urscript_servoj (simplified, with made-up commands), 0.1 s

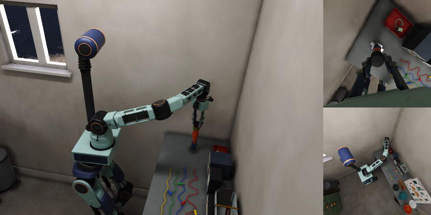R joints 3 70 83 59 -69 95 -171, 594 279 232, -1 -1 -100, 72 -69 0, 41. Torso joints 383. Base. Camera 473 -1111 1186, -8 85 -52, 99 12 4
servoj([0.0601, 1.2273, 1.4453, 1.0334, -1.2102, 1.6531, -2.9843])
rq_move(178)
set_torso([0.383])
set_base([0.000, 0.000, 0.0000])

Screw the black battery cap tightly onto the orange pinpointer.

servoj([0.0608, 1.2333, 1.4400, 1.0374, -1.2125, 1.6439, -2.9834])
rq_move(195)
